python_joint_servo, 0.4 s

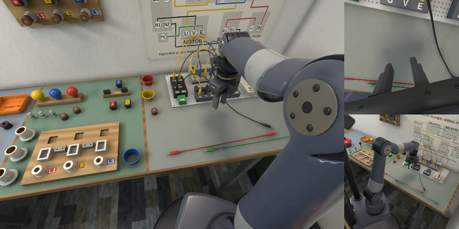R joints -21 23 81 -2 80 -34, 456 147 95, -4 -6 -100, 83 -55 0, 34. Torso joints 327. Base. Head 20 52. Camera 11 179 545, 58 21 -79, 34 -94 0
arm.servo_j([-0.374, 0.406, 1.407, -0.041, 1.388, -0.602])
arm.gripper.move(0.034)
torso.move(0.327)
base.move(0.000, 0.000, 0.000)
head.move(0.347, 0.908)

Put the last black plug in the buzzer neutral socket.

arm.servo_j([-0.333, 0.541, 1.301, -0.329, 1.596, -0.801])
